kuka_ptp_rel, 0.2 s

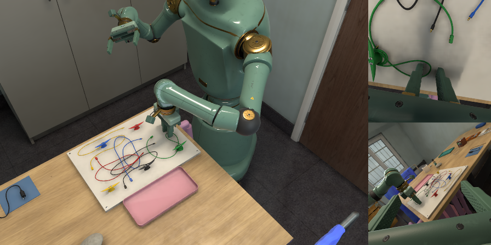R joints 18 35 11 143 -118 65 -10, 454 -168 187, 61 79 -7, 72 -59 -36, 110. L joints 87 44 -74 111 -142 122 22, 490 192 12, 2 0 -100, -2 -100 0, 25. Torso joints 225. Base. Camera 959 939 1030, -40 -54 -74, -80 60 -1

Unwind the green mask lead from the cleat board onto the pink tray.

R: PTP_REL {A1 0.03, A2 0.00, A3 -0.02, A4 -0.09, A5 0.04, A6 -0.01, A7 -0.05}
L: PTP_REL {A1 -0.15, A2 -0.01, A3 -0.01, A4 -0.03, A5 -0.10, A6 -0.18, A7 0.10}
L: GRIP(0.0)
